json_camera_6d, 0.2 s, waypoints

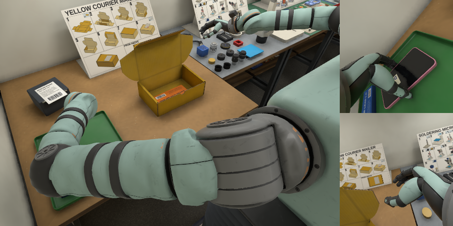R 146 -342 971, -84 46 29, -16 -71 69, 40, tips 12 13 104, 18 65 106, 3 66 105. L -346 130 751, 0 69 72, 85 -37 36, 72, tips 13 3 105, 18 -82 106, 3 -83 105. Base. Camera 647, 0 -69 -72
{"right": {"position": [0.146, -0.342, 0.971], "rotation": [-0.524, -0.531, -0.666, -0.156, -0.709, 0.688], "gripper": 0.040, "thumb": [0.012, 0.013, 0.104], "index": [0.018, 0.065, 0.106], "middle": [0.003, 0.066, 0.105]}, "left": {"position": [-0.346, 0.130, 0.751], "rotation": [-0.521, -0.615, 0.592, 0.854, -0.373, 0.363], "gripper": 0.072, "thumb": [0.013, 0.003, 0.105], "index": [0.018, -0.082, 0.106], "middle": [0.003, -0.083, 0.105]}, "base": [0.000, 0.000, 0.000]}

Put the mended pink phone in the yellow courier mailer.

{"right": {"position": [0.146, -0.342, 0.971], "rotation": [-0.523, -0.531, -0.667, -0.156, -0.710, 0.687], "gripper": 0.039, "thumb": [0.013, 0.013, 0.104], "index": [0.018, 0.065, 0.106], "middle": [0.003, 0.065, 0.105]}, "left": {"position": [-0.346, 0.130, 0.752], "rotation": [-0.521, -0.615, 0.592, 0.854, -0.375, 0.362], "gripper": 0.063, "thumb": [0.013, -0.001, 0.105], "index": [0.018, -0.076, 0.105], "middle": [0.003, -0.076, 0.105]}, "base": [0.000, 0.000, 0.000]}
